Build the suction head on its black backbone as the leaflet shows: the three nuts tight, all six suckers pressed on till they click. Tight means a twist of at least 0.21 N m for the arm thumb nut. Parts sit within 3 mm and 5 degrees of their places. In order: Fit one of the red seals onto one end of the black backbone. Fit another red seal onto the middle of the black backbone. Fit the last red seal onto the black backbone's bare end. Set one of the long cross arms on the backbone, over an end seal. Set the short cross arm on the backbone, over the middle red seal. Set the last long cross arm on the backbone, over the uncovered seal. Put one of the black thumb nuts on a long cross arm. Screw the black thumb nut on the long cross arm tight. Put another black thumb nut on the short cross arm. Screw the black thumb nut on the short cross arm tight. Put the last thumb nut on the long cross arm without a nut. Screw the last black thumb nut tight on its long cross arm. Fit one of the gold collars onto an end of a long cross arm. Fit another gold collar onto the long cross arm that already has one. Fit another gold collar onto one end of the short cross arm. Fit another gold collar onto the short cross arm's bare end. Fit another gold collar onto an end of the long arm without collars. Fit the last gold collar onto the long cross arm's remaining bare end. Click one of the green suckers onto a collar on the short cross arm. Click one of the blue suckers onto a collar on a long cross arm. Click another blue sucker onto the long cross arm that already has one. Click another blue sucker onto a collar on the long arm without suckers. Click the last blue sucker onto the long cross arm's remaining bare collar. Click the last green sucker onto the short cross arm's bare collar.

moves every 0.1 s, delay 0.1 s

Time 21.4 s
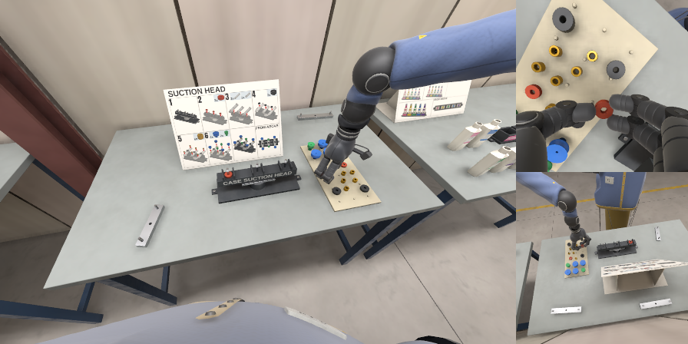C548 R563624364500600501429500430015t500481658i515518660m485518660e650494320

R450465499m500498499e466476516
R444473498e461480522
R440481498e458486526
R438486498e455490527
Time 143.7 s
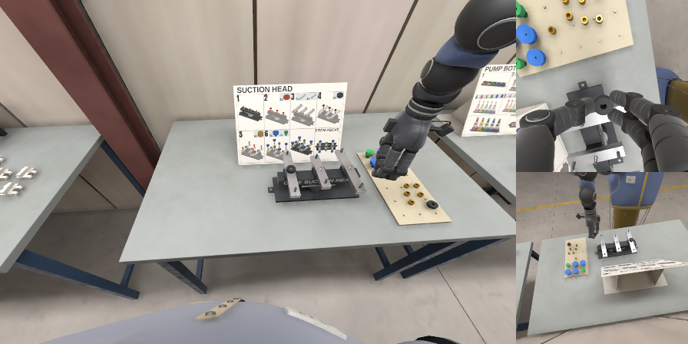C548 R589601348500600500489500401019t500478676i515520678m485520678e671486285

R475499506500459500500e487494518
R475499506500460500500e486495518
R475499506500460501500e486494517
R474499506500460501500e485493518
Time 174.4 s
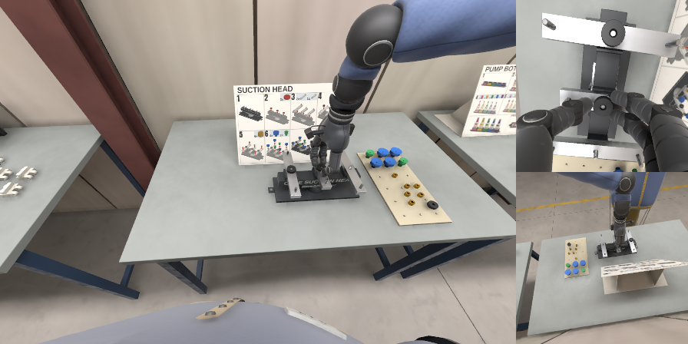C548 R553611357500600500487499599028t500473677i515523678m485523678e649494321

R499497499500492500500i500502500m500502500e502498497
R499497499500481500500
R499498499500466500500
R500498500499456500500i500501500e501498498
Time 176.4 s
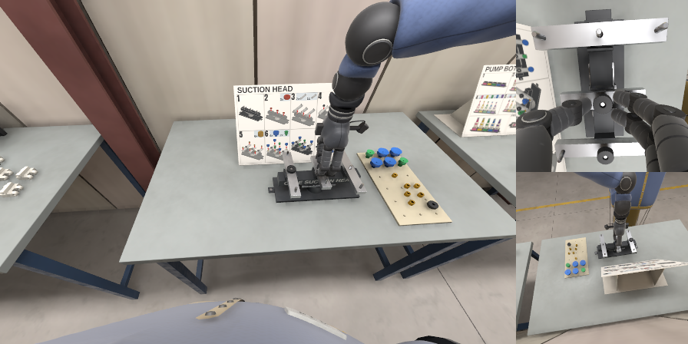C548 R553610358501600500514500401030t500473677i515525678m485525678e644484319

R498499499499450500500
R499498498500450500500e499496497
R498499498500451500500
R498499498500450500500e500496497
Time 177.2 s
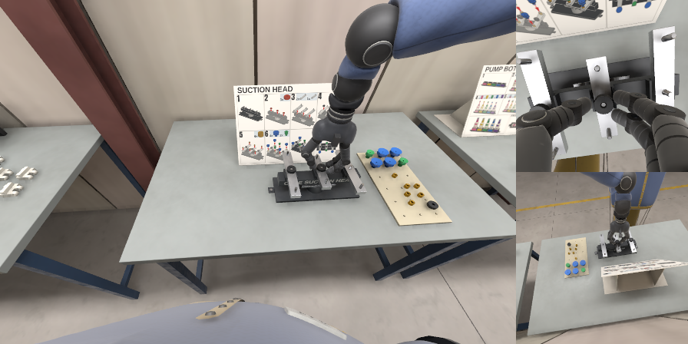C548 R552610358500600501600500503030t500473677i515525678m485525678e643480317

R499500498499450500500
R499500498499450500500e499496498
R499500499500450500500
R499500499500456500500
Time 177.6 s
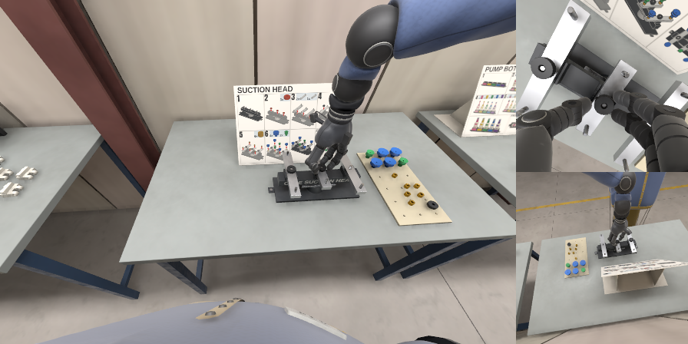C548 R552611357500600500572500569030t500473677i515525678m485525678e641477317

R500499499500469500500
R500499499500483500500t500505500i500495500m500494500e500498498
R499499499500492500500
R498498499500496500500t500505500i500495500m500494500
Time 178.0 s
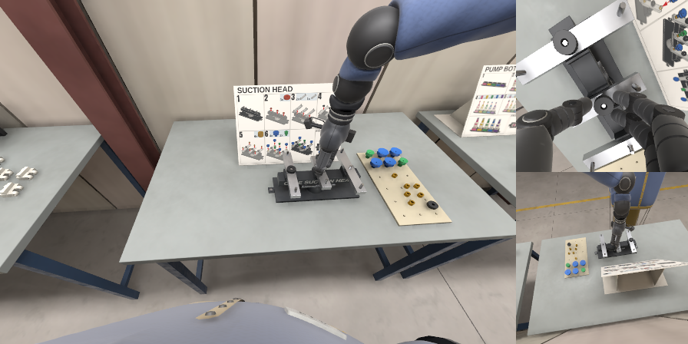C548 R553611357500600500547500588023t500477677i515522678m485522679e641476316

Rt500505500i500495500m500499500
Rt500501500i500499500m500497499
Rt500504498i500497499m500494498
Rt500506497i500495498m500493497
R498499499500508500500t500510496i500492497m500490497
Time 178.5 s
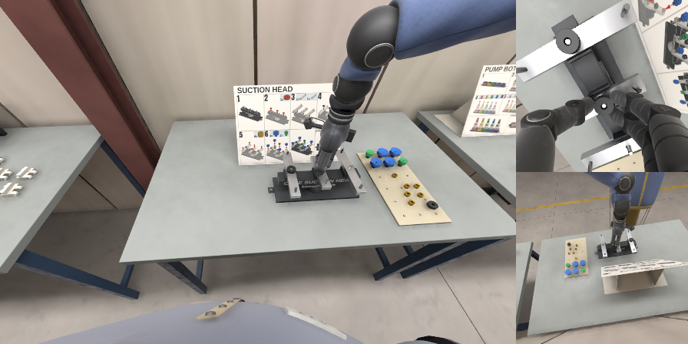C548 R553611357499600500546500589021t500478677i515521678m485521679e641476316

R498499499500526500500t500515494i500488496m500486495
R498499500501541499500t500522490i500483493m500481492
R498498500501548499500t500524489i500481492m500479491e503506502
R498498500500549500500t500525488i500481492m500479491
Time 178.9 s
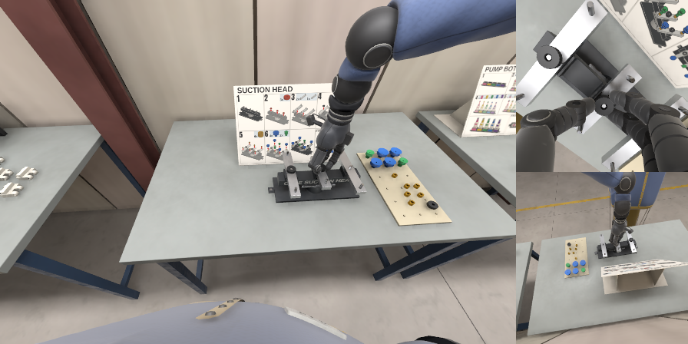C548 R552611357500600501583500556018t500480676i515519678m485520678e641478317

R498498500500549500500e505506501
R499498500501549500500
R499498500501549500500t500524489m500480492e504505501
R499498499500549500500
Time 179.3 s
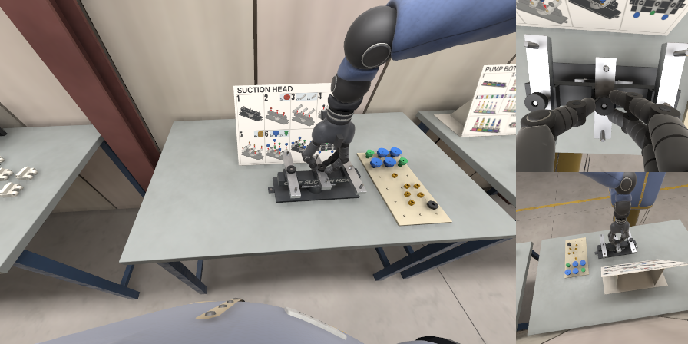C548 R552611358500600500599500488017t500480676i515519678m485519678e643481318

R499498499500548500500e504506501
R499498499500548500500
R499498499501549500500e505507500
R499498498500549500500
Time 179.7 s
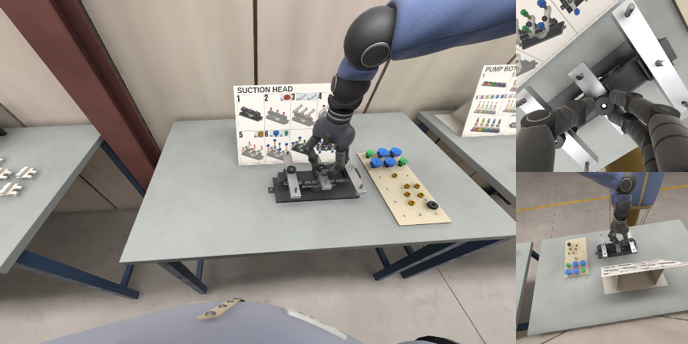C548 R552611358500600500567500426017t500480676i515519678m485519678e644483318

R499498498500548500500e505507500
R499498498500548500500
R499497498501549500500e505506500
R499498498500549500500
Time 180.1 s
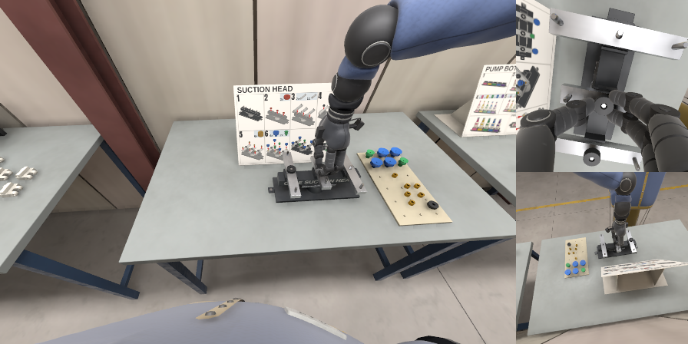C548 R553611358500600500503500400017t500479676i515519677m485519677e645485319

R499498497500549500500e504507500
R499498497500549500500
R498497497500548500500e504506500
R498497497500548500500
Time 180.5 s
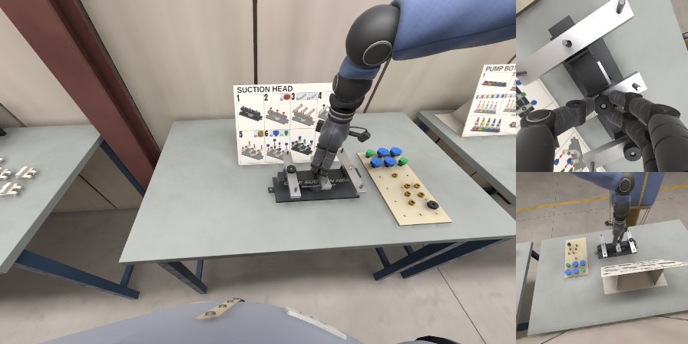C548 R553611358500600500437500423017t500479676i515519677m485518677e646487319

R498498497500548500500
R498498497500549500500e505507500
R498497497500544500500
R497497497500533500500
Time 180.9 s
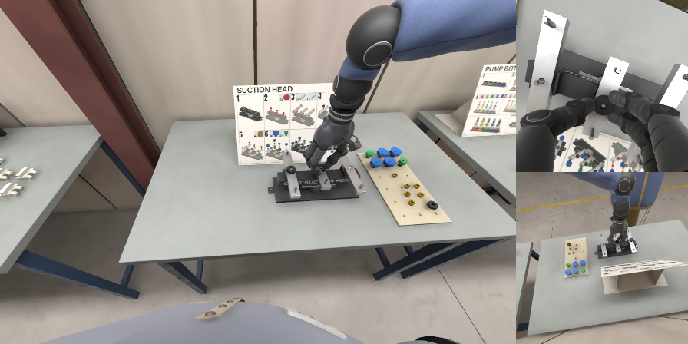C548 R553611358500600500402500480017t500479676i515518677m485518677e647490320

R497498498500523500500
R497497498500518500500e502502499
R497497498500518500500t500526488m500482493
R497497498500518500500
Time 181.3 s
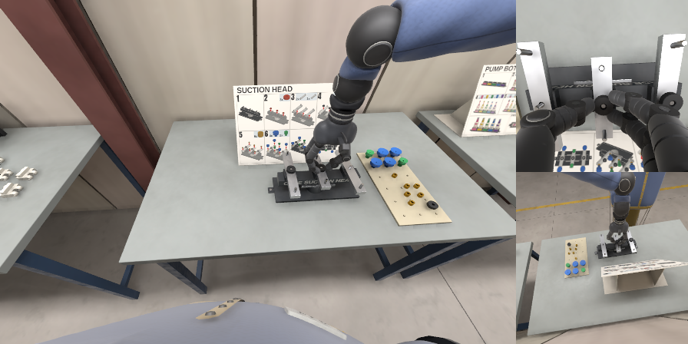C548 R553611358500600499401500511017t500479676i515518677m485518677e648490320

R497497498500518500500
R497497498501518500500
R497497498501518500500e503502498
R497497498500518500500
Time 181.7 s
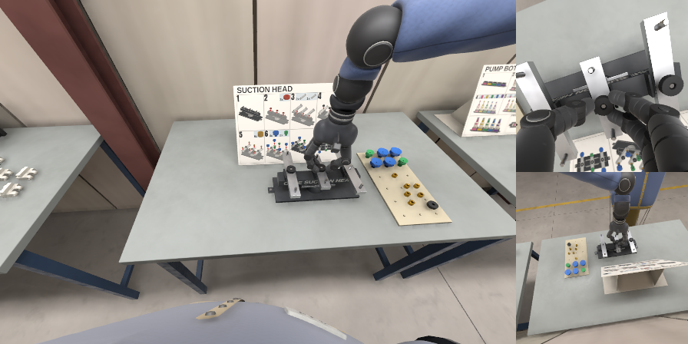C548 R553611358500600500407500537017t500479676i515518677m485519678e648491320

R497497499500518500500
R497497499500518500500
R497497499500518501500e503502498
R497498499500518501500
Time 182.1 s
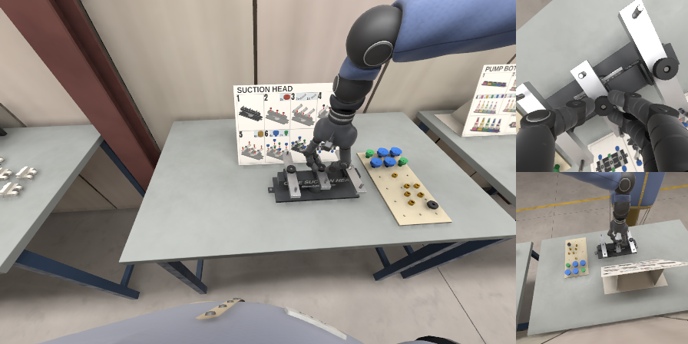C548 R553611357500600500420500560017t500479676i515516677m485520678e648492320

R498498500500517500500i500486494m500480492
R498498500500512500500
R498498500500508500500
R499498500500507500500
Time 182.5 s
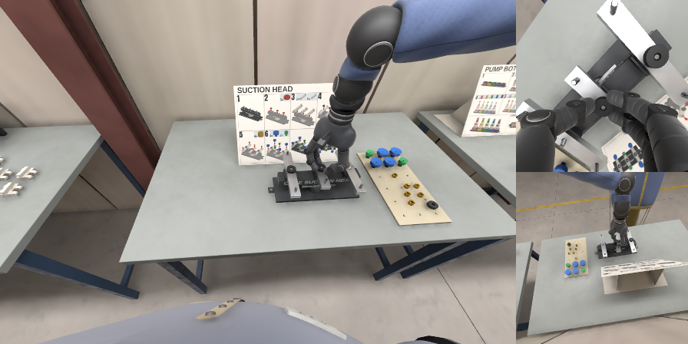C548 R553611357500600500432500573016t500479676i515516677m485520678e649493320

R499498500500506500500
R499498500500506500500
R499498500500507500500
R499499499500498500500
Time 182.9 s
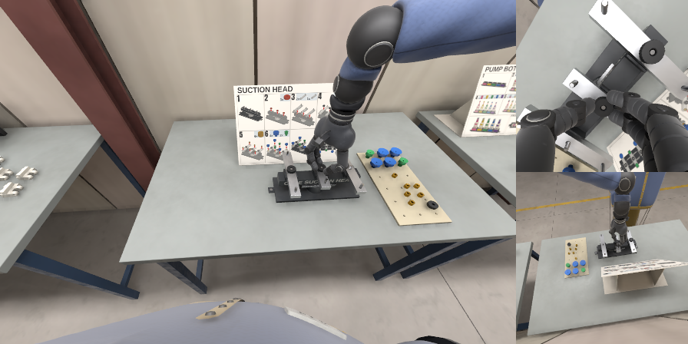C548 R553611357500600500439500579016t500479676i515516677m485520678e649493321

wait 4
Rt500514494i500492497m500488496
Rt500501500i500499500m500499500
Rt500499500i500501500m500501500
Rt500498500i500502500m500502500
Rt500497500i500504500m500503500
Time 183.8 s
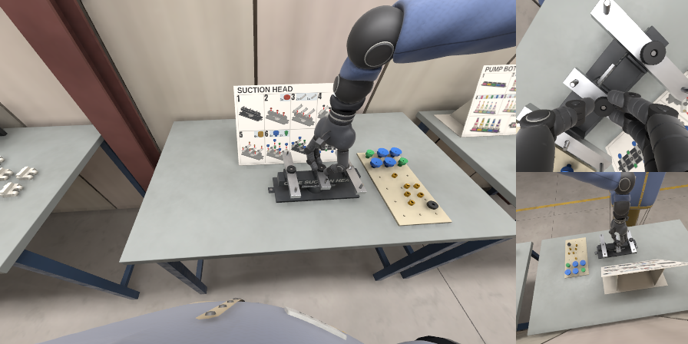C548 R553611357499600500435500576020t500477676i515518677m485522678e649493321

Rt500496500m500504500
Ri500504500m500504500
Rt500499499i500503499m500504500
Ri500501499
Rt500501500
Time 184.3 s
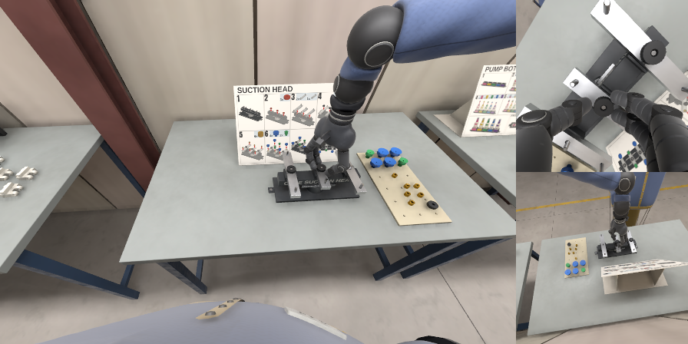C548 R553611357499600500435500576028t500474676i515522677m485526678e649493320

R499495499e500494496
R499489499e496481491
R502480498t500499500i500502501e498475485
R509471497500498500500i500503501m500499500e507479477
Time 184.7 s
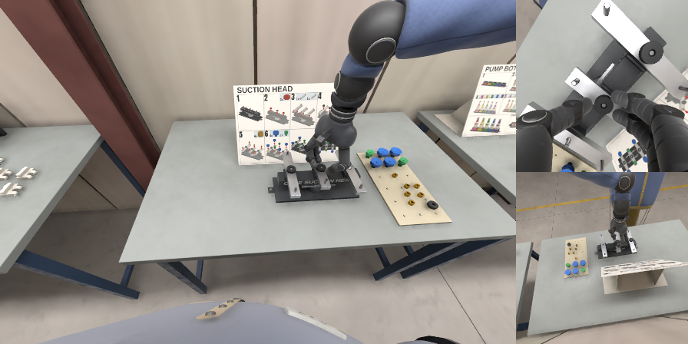C548 R554607357500600500435500576028t500474676i515522677m485527678e648486317

R524471494500497500500i500503501e521489469
R543482490500495500500t500499501e535502460
R556495487500494500500e543512455
R561505486500493499500i500501500e543520455
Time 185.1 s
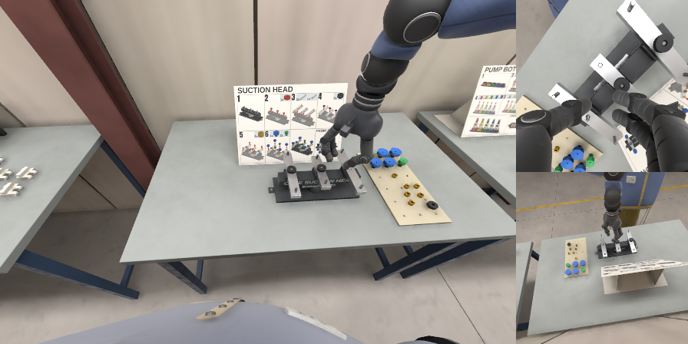C548 R570600354499600500430499572030t500473677i515525678m485526678e661485301

R559510486500492499500e539523457
R558514486499491499500e538526457
R557515486499491499500e535528457
R558515486500491498500e533530456
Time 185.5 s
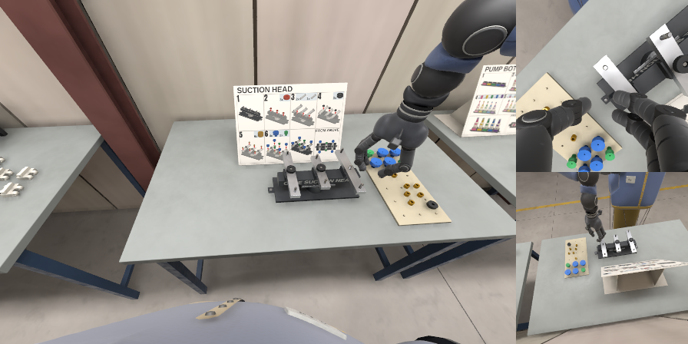C548 R595606349498600499422499562031t500473677i515526678m485526678e677496283

R558516486500491498500e531531455
R559516485500491498500e528532455
R558517486500491498500e524533457
R558517487500492498500e522534456
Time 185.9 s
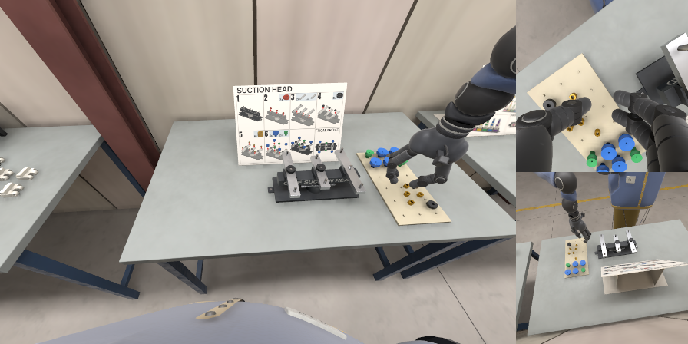C548 R620613343499600500414499552031t500473677i515526678m485526678e689509264

R557520487500492498500e519535458
R554522487500493498500e516535461
R547524488500494498500e511530469
R533525492500496498500e508525479
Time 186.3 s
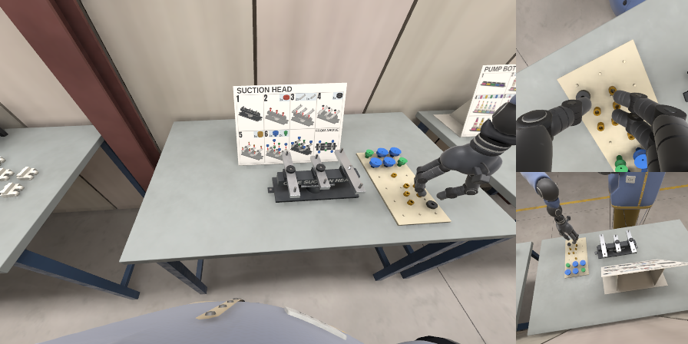C548 R642623339499600500409499542031t500473677i515526678m485526678e696523247

R519520496500498498500
R507510498
hold
hold
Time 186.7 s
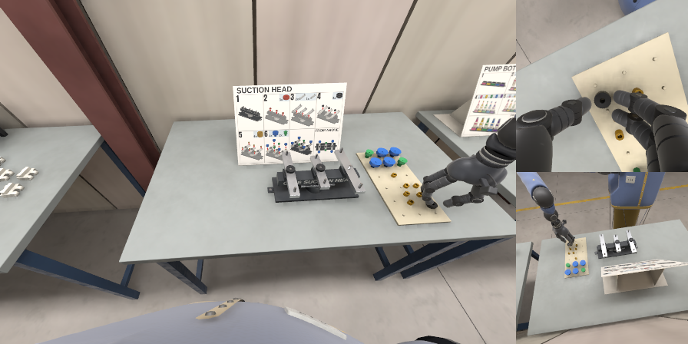C548 R647629338500600500409500541031t500473677i515526678m485526678e697527245

hold
R499506500
R500513501
R500513500
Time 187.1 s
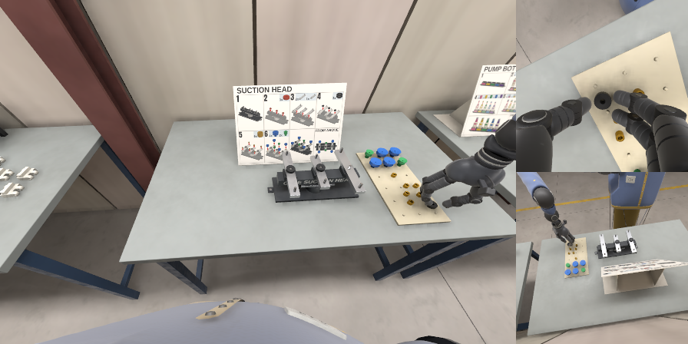C548 R648632338500600500409500541031t500473677i515526678m485526678e697527246

R499508500
R498504499
R498502499
R499500499
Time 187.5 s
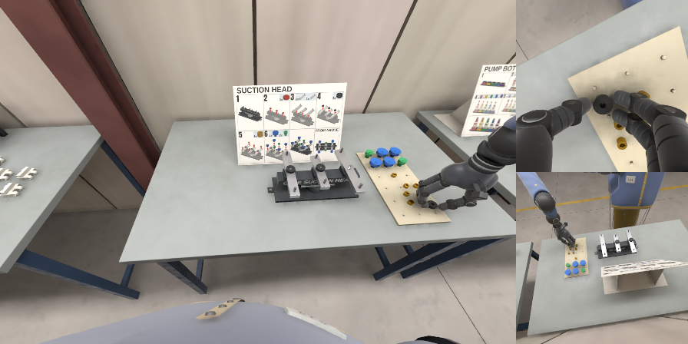C548 R648635338500600500409500541031t500473677i515526678m485526678e697528246

hold
Rt500505499i500497500m500496500
Rt500506499i500496500
Rm500495500
Rt500505500i500496500m500495500
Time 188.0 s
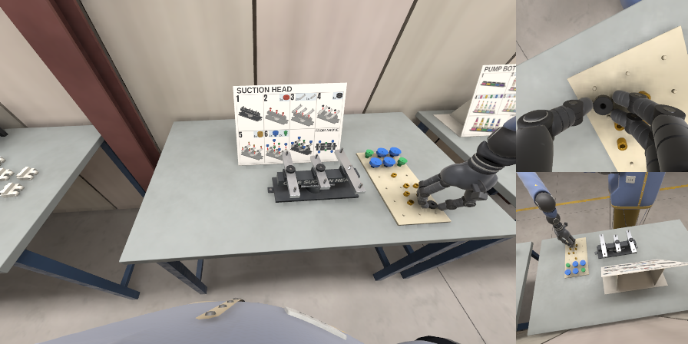C548 R648635338500600500409500541024t500477676i515523678m485523678e697528246

Rt500499500i500496500m500500501
Ri500500501m500501500
Rt500504499i500499500m500497499
Rt500508498i500497499m500494498
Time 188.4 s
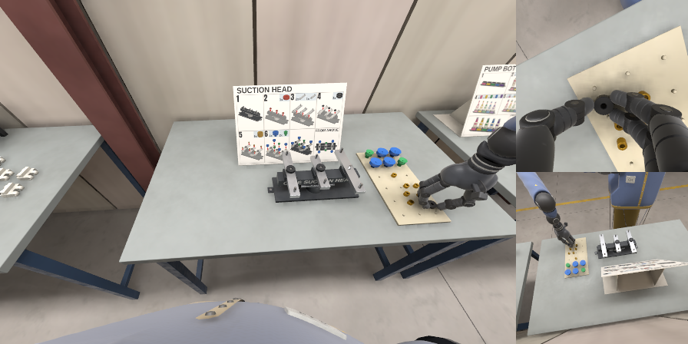C548 R648635338500600500409500541023t500476677i515521678m485523679e697528246

Rt500506498m500495498
Rt500505498i500496498m500495498
Rt500505498i500495498m500494498
Rt500506498
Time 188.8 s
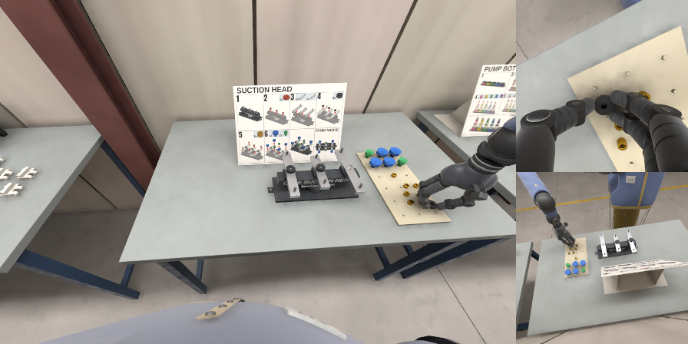C548 R648635338500600500409500541020t500479676i515521678m485521678e697528246

hold
hold
R499494499
R499489499500499500500
R498482500500496500500
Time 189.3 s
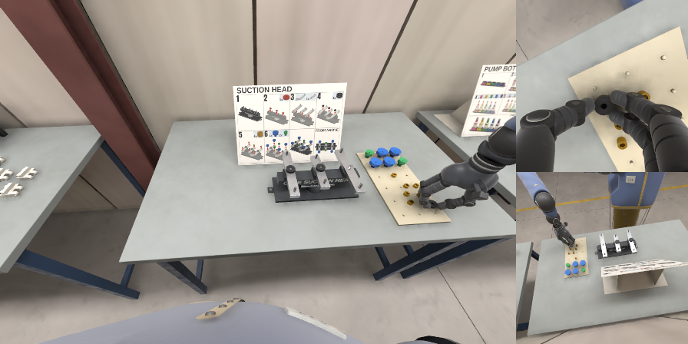C548 R648633338500600500409500540020t500479676i515521678m485521678e697528245

R495477501500492500500
R486473504500480500500e497487506
R477472506500468500500e494479513
R471475508499461500500e493477519
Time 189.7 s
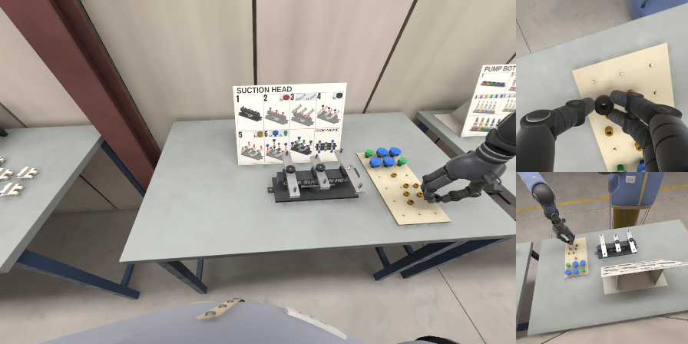C548 R643623340500600501401500514020t500479676i515521678m485521678e695523248

R470480509499460500500t500508497i500495498m500494498e492480521
R471485509499460500500t500509497i500494498m500493498e493483520
R471487508500460500500m500492498e492484519
R472489508500460501500i500493498e492485518
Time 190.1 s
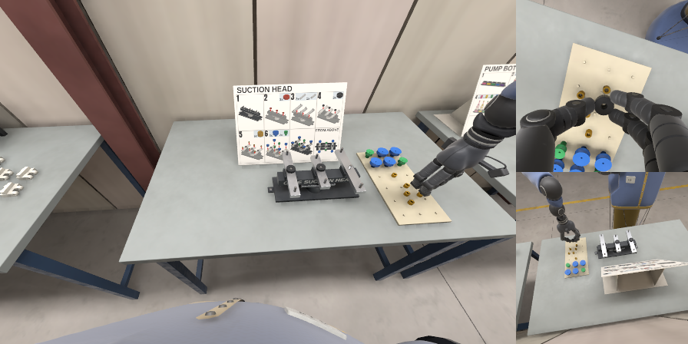C548 R631616343501600500410501456019t500479676i515521677m485521678e692513258

R472490508499460501500e492486519
R473491507499461501500e492487518
R473491507500461500500e491488518
R473491507500460500500e491488518
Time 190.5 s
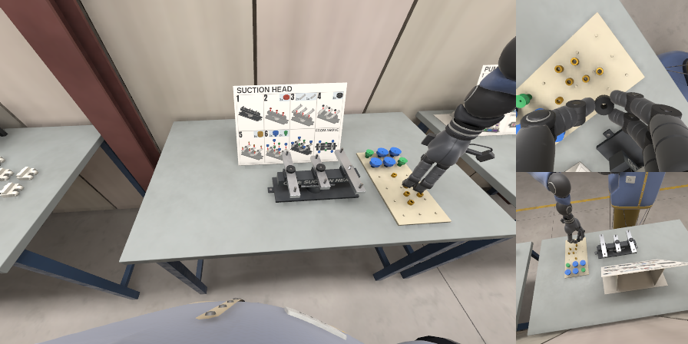C548 R620613347501600500449500414019t500479676i515521677m485521678e687506267

R473492507500460501500e490488517
R474492508500460501500e490488517
R474492508500460501500e490489517
R473492508500460501500e489489518
